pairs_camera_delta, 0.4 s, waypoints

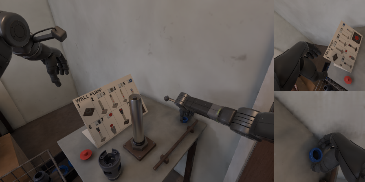R 303 170 938, 7 86 50, 57 -45 69, 64, tips 15 7 124, 21 86 126, 4 86 125, -13 87 122, -28 88 109. L -263 -49 509, 5 76 64, 9 64 -77, 56, tips 15 -11 124, 22 -83 126, 4 -83 126, -12 -83 122, -28 -85 110. Base. Camera 665, -7 -86 -50

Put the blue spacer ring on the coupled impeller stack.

R: position x=+0 y=+7 z=+5 rotation rx=+0.1 ry=-0.7 rz=-0.1 grip=+1 thumb thumb_x=+0 thumb_y=+0 thumb_z=-1 index index_x=+0 index_y=-1 index_z=+0 middle middle_x=+0 middle_y=+0 middle_z=+1 ring ring_x=+0 ring_y=+0 ring_z=+0 little little_x=+0 little_y=+0 little_z=+0 | L: position x=+0 y=+0 z=+0 grip=-1 thumb thumb_x=+0 thumb_y=+0 thumb_z=+0 index index_x=+0 index_y=+0 index_z=+0 middle middle_x=+0 middle_y=-1 middle_z=+0 ring ring_x=+0 ring_y=+0 ring_z=+0 little little_x=+0 little_y=+0 little_z=+0 | base forward=+0 left=+0 turn_left=+0.0
